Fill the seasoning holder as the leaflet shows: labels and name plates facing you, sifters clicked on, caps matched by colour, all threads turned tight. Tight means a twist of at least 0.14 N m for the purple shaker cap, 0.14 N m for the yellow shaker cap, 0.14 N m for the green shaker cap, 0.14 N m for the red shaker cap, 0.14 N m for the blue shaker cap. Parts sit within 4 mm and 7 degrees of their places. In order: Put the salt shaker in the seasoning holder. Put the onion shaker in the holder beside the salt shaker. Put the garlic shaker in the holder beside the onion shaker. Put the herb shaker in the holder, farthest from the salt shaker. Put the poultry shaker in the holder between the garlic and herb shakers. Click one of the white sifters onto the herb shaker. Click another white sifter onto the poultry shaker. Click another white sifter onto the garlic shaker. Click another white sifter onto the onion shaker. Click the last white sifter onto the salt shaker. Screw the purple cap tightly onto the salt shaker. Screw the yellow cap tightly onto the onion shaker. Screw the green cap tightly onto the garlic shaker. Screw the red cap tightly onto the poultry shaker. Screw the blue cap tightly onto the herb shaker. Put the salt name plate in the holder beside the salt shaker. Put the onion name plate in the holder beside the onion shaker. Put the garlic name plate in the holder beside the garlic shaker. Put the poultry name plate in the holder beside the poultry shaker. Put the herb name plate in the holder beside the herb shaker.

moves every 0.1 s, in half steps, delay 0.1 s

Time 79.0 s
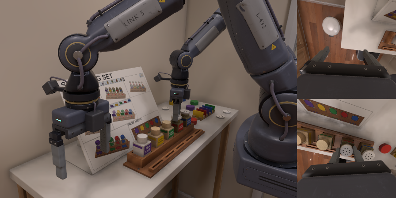C517 R533586464500600500526500596040e587474486 L472571359500600500553500585110e535469375

hold
hold
hold
hold
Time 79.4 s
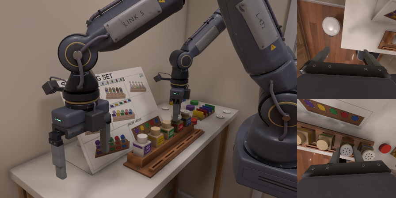C517 R533586464500600500526500596046e587474486 L472571359500600500553500585110e536469374

hold
R502492504
R502468511
R501444527
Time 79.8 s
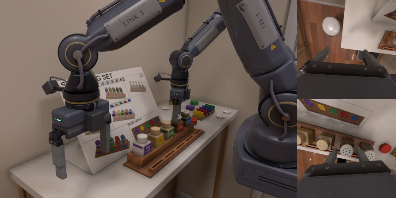C517 R533585464500600500526500596060e587474486 L472571359500600500553500585110e536469374

R500452559
R498478587
R498502602
R498514606
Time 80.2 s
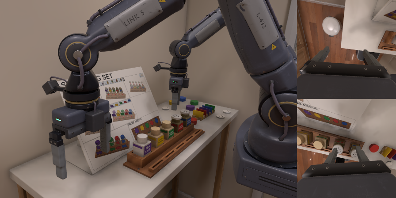C517 R532577476500600500526500596060e594471492 L472571359500600500553500585110e536469374

R498522609e501526553
R498524606
R497524608
R498522606
